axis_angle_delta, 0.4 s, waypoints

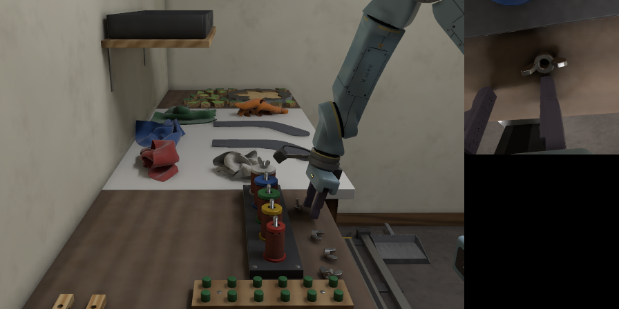R 456 -227 22, 26 2 -97, 7 -100 0, 48. Base. Camera 635 700 444, -1 -95 -32, -100 1 0

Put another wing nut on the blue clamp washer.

position: 0.0 -0.5 1.2; rotation: 0.05 -1.00 0.01 0.8
base: 0.0 0.0 0.0
